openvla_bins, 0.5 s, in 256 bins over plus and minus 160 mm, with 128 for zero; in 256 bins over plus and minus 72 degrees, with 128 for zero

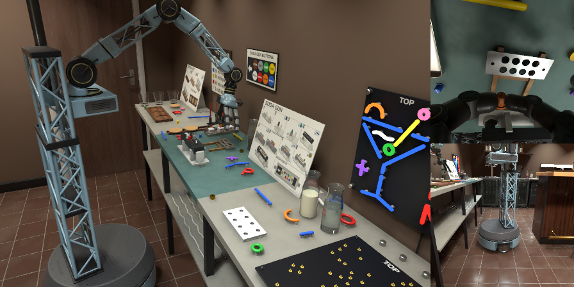R 39 -98 1717, -21 97 14, 48 22 -85, 7, tips 0 -18 158, 30 103 172, 0 13 160, -30 103 172. Base. Camera 1554, 0 -93 -37

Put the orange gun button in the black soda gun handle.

115 134 63 141 108 101 0 128 128 128 128 128 128 128 128 128 128 128 128 128 128 128
